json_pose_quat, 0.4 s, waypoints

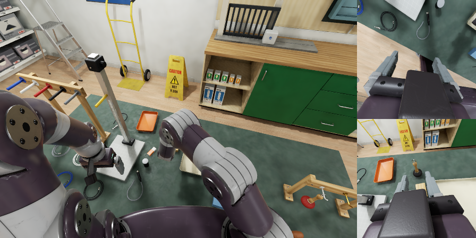R 556 2 181, 85 -15 -51, -18 -98 -1, 46. L 286 252 315, 0 0 -100, 0 -100 0, 94. Base. Camera 20 -2 900, 66 -3 -75, -4 -100 0
{"right": {"position": [0.556, 0.002, 0.181], "rotation": [0.042, 0.864, -0.078, 0.495], "gripper": 0.046}, "left": {"position": [0.286, 0.252, 0.315], "rotation": [0.002, -1.000, 0.000, 0.002], "gripper": 0.094}, "base": [0.000, 0.000, 0.000]}

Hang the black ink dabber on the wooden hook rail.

{"right": {"position": [0.621, 0.004, 0.102], "rotation": [0.046, 0.886, -0.095, 0.451]}, "left": {"position": [0.287, 0.253, 0.315]}}
